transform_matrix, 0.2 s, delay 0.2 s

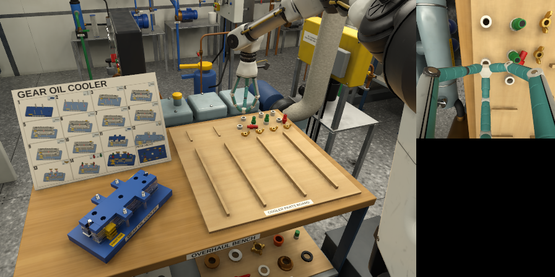R 218 -850 914, 0 0 -100, 9 100 0, 14, tips 0 -13 199, 11 7 199, -11 7 199. Base. Camera 244 213 1483, 9 -82 -56, -99 -12 1
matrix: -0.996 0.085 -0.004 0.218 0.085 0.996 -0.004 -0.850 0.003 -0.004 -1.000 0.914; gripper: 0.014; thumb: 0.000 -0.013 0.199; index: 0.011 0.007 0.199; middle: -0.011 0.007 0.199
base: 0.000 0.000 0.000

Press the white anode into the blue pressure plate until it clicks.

matrix: -0.991 0.131 -0.001 0.252 0.131 0.991 0.000 -0.791 0.001 0.000 -1.000 0.983; gripper: 0.000; thumb: 0.000 0.002 0.193; index: -0.009 -0.005 0.191; middle: 0.009 -0.005 0.191
